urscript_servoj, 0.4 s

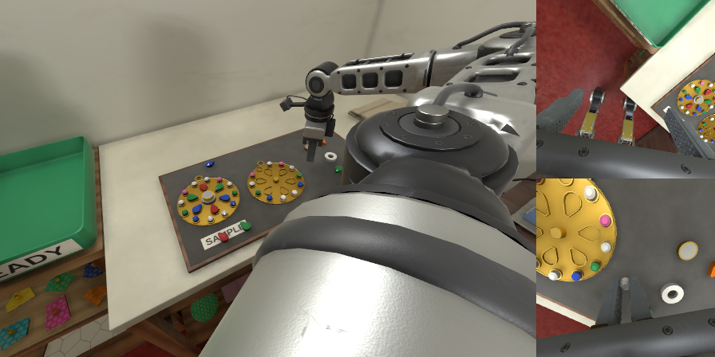R joints 81 112 -99 105 89 -73 -22, 225 -560 845, 0 0 -100, 26 -97 0, 12. L joints 110 6 -87 70 -73 102 -114, 463 -12 1089, 0 0 -100, 0 -100 0, 110. Torso joints 375. Base. Head -60 45. Camera 81 -70 1251, 35 -61 -71, -87 -50 0
servoj([1.4175, 1.9606, -1.7278, 1.8333, 1.5483, -1.2705, -0.3894]) # right
rq_move(228) # right
servoj([1.9204, 0.1108, -1.5110, 1.2154, -1.2735, 1.7793, -1.9950]) # left
rq_move(0) # left
set_torso([0.375])
set_base([0.000, 0.000, 0.0000])
set_head([-1.0466, 0.7876])

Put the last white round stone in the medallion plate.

servoj([1.4157, 1.6977, -1.6818, 1.8129, 1.5258, -1.3091, -0.1422]) # right
rq_move(255) # right
servoj([1.9214, 0.1107, -1.5104, 1.2151, -1.2730, 1.7798, -1.9950]) # left
set_base([0.000, 0.000, 0.0002])
set_head([-1.0455, 0.7870])
